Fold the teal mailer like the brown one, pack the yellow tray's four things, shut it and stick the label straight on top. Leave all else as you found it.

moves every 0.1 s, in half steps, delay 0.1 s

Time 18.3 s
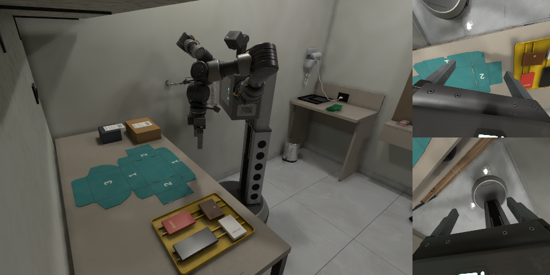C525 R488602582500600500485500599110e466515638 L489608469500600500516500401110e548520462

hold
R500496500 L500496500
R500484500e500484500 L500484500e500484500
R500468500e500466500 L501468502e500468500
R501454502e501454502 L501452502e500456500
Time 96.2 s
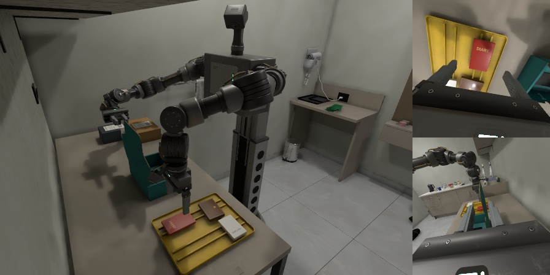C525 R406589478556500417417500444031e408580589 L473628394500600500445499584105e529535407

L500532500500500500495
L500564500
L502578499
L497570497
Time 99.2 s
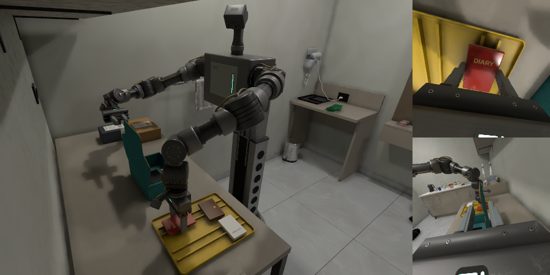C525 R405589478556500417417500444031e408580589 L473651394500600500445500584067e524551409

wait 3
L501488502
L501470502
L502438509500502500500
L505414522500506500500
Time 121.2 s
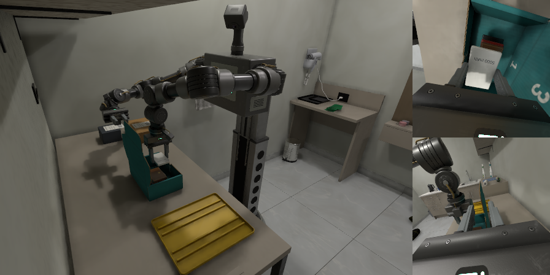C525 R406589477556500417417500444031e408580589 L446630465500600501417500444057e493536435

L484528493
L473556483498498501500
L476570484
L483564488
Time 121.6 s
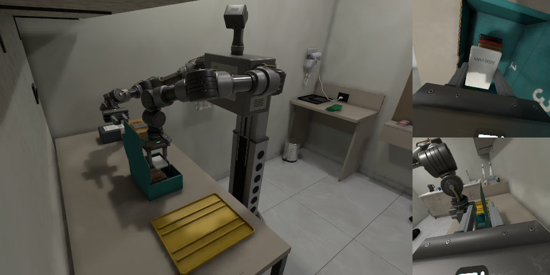C525 R406589478556500417417500444031e408580589 L443635464500600500417500444057e491541437

L493546495
L497526500500500500515
L500510500
hold
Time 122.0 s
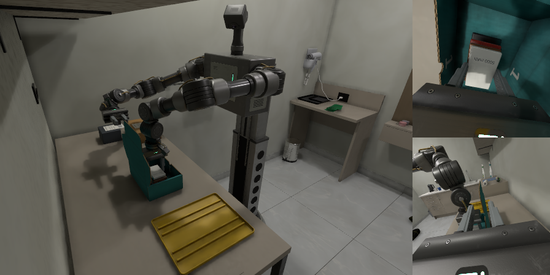C525 R405589478556500417417500444031e408580589 L441646462500600500417500444070e490548439

hold
L502496499
L500476500e500478497
L503450500e504458489
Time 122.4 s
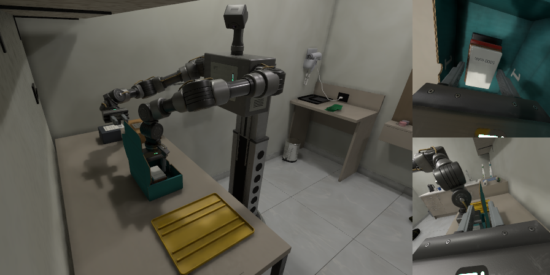C525 R405589478556500417417500444031e408580589 L441645462500600500417500443072e490547439

L515426493498504507500e524442470
L528416477496508514500
L545434445490514526500
L555454413485522538500
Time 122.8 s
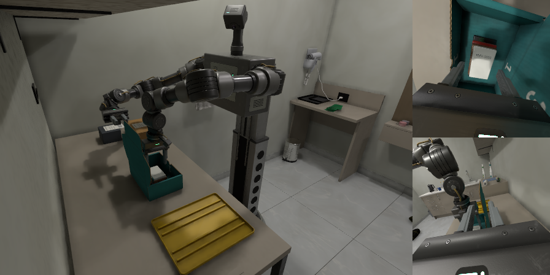C525 R405589478556500417417500444031e408580590 L443632461495600498416495446072e495537433

L559466399482524544500
L561466398480526545500e647488399
L559464402480526545500e664502409
L558462403483526545500e690522419
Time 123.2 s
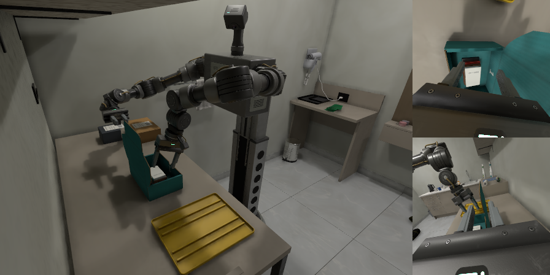C525 R406589477556500417417500444031e408580589 L455624441465593490415463463072e521532412

L559464402483524545500
L559466408483522542500
L538476440489514527500
L514490476495506512500
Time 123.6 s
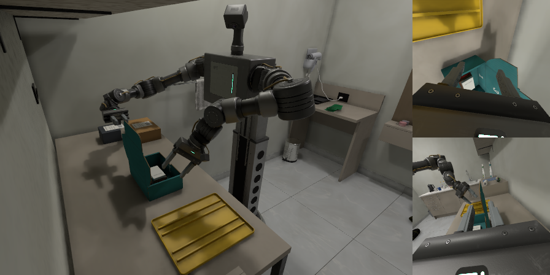C525 R406589478556500417417500444031e408580589 L467616421435575488426434483072e561540398

L496498501
hold
hold
hold
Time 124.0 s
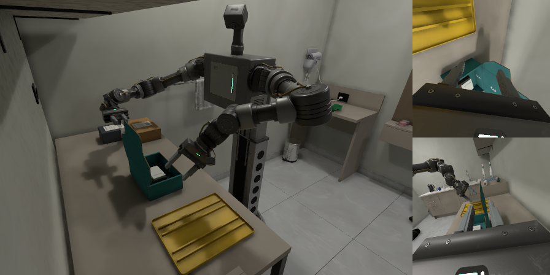C525 R405589478556500417417500444031e408580589 L468615418431572488430430487072e569542398

L506500498
L504500499
hold
hold
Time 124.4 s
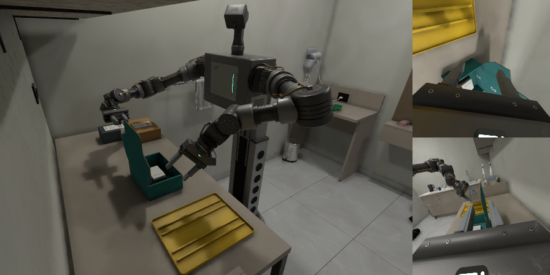C525 R406589477556500417417500444031e408580589 L469615418431571488430430487072e569542398

hold
hold
R521498472 L502500499500500500460
R538500448498498501491 L500500500500500500460
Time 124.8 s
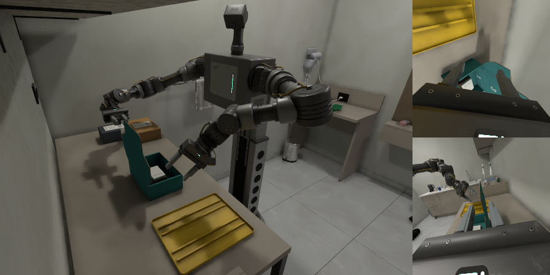C525 R406589478556500417417500444031e408580589 L469615418431572488430430487072e569542398

R539500450 L500500500500500500460
R524500467500500503469 L500500500500500500460
R515500487495500507500 L500500500500500500460
R515500506488500517500 L500498503500500500460
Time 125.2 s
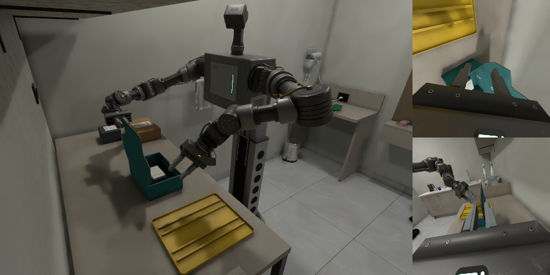C525 R412589468556500417417498444008e410581583 L469615418431572488430430487040e569542398

R534506526469500547500
R554514541447500577500
R556522539437500593500
R544530531432500600500
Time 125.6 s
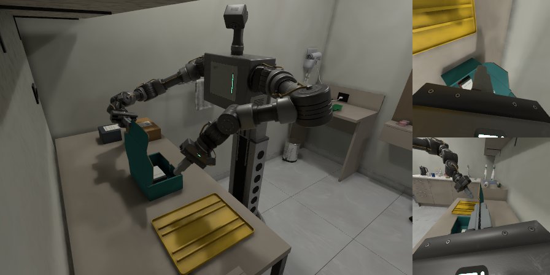C525 R421591473556500417428452451002e410585593 L469615418431572488430430487000e569542398

R527534520432500600500
R515538511434500599500
R507540505434500596500
R501542502435500598500
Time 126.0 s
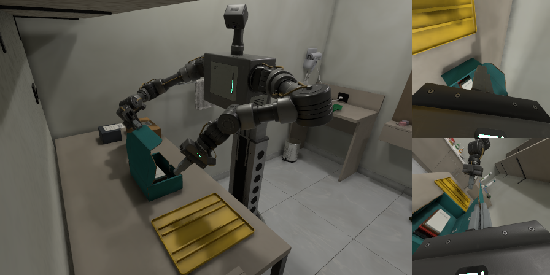C525 R426597477556500417474405483002e409585597 L469615418431572488430430487000e569542398

R492540496435500598500
R485536491437500596500e492480478
R481530487437500593500
R481524487440500588500
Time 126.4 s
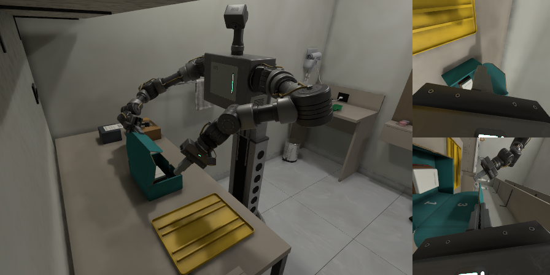C525 R425605476556500417540413528001e409583595 L469615418431572488430430487000e569542398

R488514492460500559500
R495502497485500523500
R503488503521500469500
R507474505551500427514 L496500498
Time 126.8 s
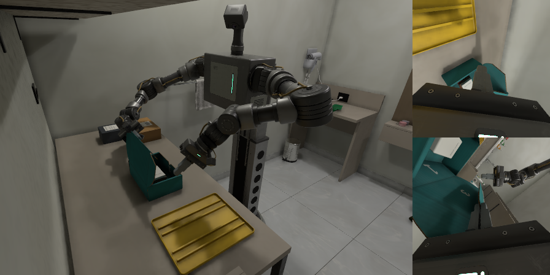C525 R422608475556500417571448548001e408581591 L469615418431572488430430487000e569542398

R507466505566500407500 L474500485498506504500
R500464503566500404516 L450500471498510510500
R490466503560500412500 L437500464499512511500
R479470512551500424500 L432500465500510513500e469510500
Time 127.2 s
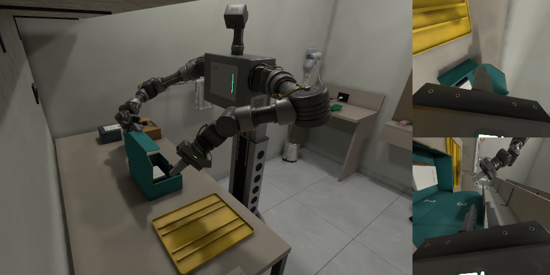C525 R423601475556500417516402511022e409583595 L462615414428569490432427491000e566545398

R462478539536500447500 L429500473499508514500
R451486564524504470478 L434498479497508513500
R447488555530530496500 L458496490498504510500
R452490529544558513500e487452588 L486496499
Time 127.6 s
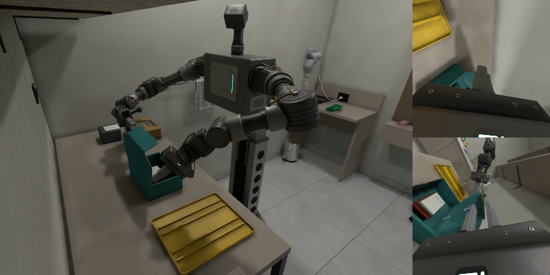C525 R414597484553503415482403485021e408580606 L448615408422562495438422495000e559547398

R456496519552572522500e485440567
R454508520554576525500 L504500499500500500500
R448528522557580525500
R445550525560580526500
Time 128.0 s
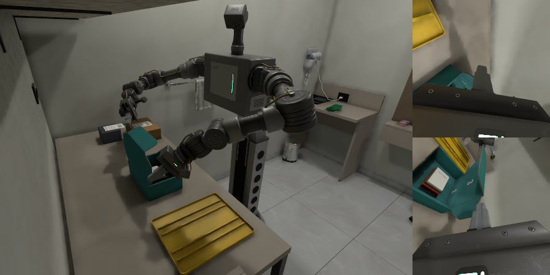C525 R405597489503541409481411459000e404568613 L448614408421561494439421495000e559547398

R445568509543562521500
R451584481524534514500 L500500500
R468574474511514504500
R486536486
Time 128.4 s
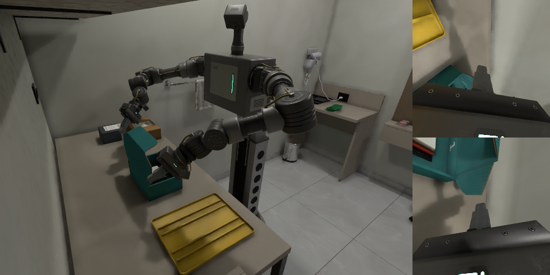C525 R396610489467561428474421445000e403567602 L448615408421561495439421495000e559547398

hold
hold
hold
hold
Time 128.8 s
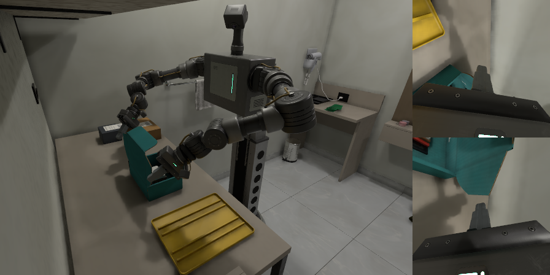C525 R394614488466562429473421445000e404570600 L447615409421561494439421495000e559547398

hold
R499500498 L497500500
hold
L498500501
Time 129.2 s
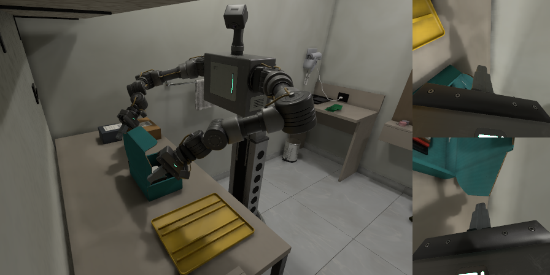C525 R394614487466562429473421445000e404570600 L447615408421561494439421495000e559547398

hold
hold
R513500481498500504500 L490498519498500501500
R526498468497500505500 L482498535497500503500
R536500478501498502500e501498470 L493500539497500500500
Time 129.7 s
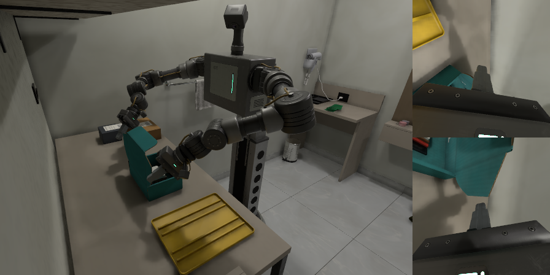C525 R394614486465561429474421445000e404570598 L447615409421561494439421496000e558547398

R535502502506500498500e499488480 L514502533501498494500
R542502504505502493500e499492480 L519504539505498493500
R547504497501506492500e503498472 L514504545509494495500
R544504490500510490500e505500462 L504504546510490497500
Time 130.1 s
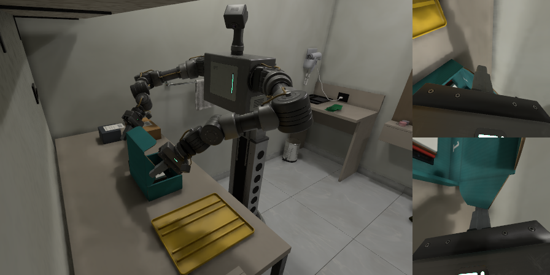C525 R403614485465563431472422444000e404569593 L449615417423563493437422494000e556547399

R541506487501512489500 L500506544510488497500
R539506481500514487500 L494506544512488495500
R535504479497514484500 L493506542515488496500
R526504481496518480500 L491504530520482496500e464490504
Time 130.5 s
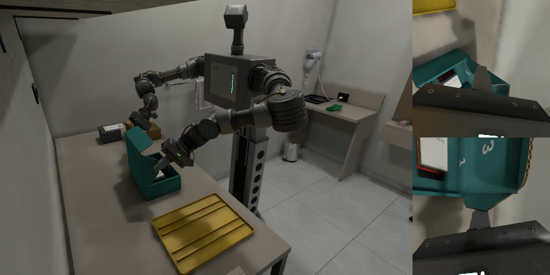C525 R410615482464565433462424447000e405570586 L449615425425565491437424484000e552547399

R519502485496524473532 L492502522527476496532e467484507
R508492488492532462500 L490490510539468494500
R498484491490536451540 L493484501549464490540
R489482493490528441540 L489482493558472488535
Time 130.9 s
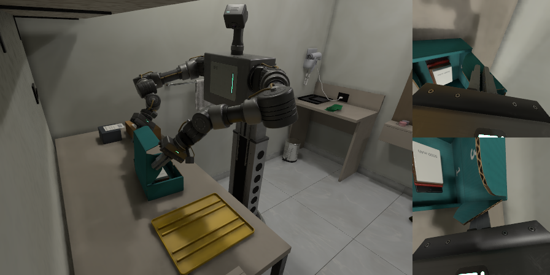C525 R414615479466569437440432458002e407570579 L447616430428569492439432459015e546544400

R486486493491512435540 L487488487564488486535
R481492490491494435533 L483494486564508486500
R481496487489478439500 L481496487561524489500
R487500485487470443500 L481500492558530491500
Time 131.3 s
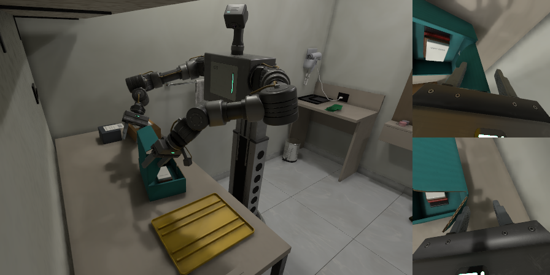C525 R411613478492576435413463468059e406570582 L445613428436575517439463430064e547543400

R493502482488468448500 L481504502552532491500
R507504471492468462500 L475504520538532492500
R518502465495472478460 L473502533520528496460
R520500471498482491460 L479500531510518500460
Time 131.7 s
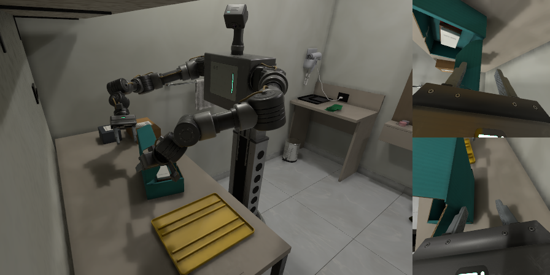C525 R410613472536565433415493448063e408569574 L439614429451565558420493440064e534548404

R516500484500494497460 L491498520503506500460
R511498494500500500460 L497498513500500500460
R504498499500500500470 L499498506500500500460
L498500501500500500474
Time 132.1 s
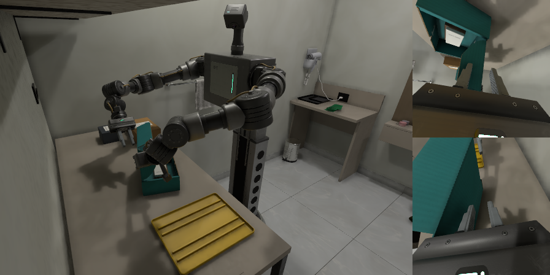C525 R413613469541564435418495444022e409569571 L437614432454564562417495444033e531548405

hold
L500500500
hold
hold
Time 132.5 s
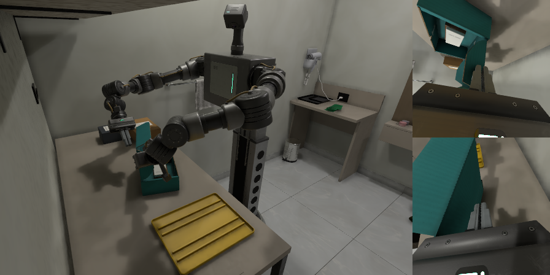C525 R412613469541564435418495443003e409568571 L437614432454564562417495444003e531548405

hold
hold
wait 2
R500500503
R501498504 L500498503
